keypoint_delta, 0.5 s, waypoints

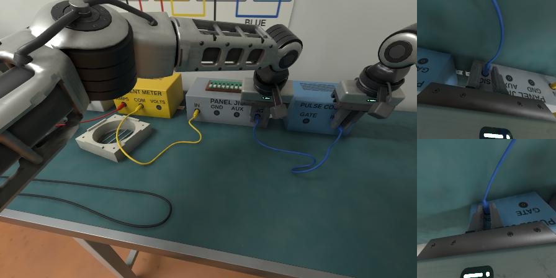R 351 268 393, 5 96 28, -98 0 18, 16. L 140 269 428, 7 93 37, -98 0 18, 23. Base. Head 6 39. Camera 318, 0 63 78, 100 0 0

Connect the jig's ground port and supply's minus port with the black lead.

R500493498507500499492500502 L500493497495500502504500500 B500500500
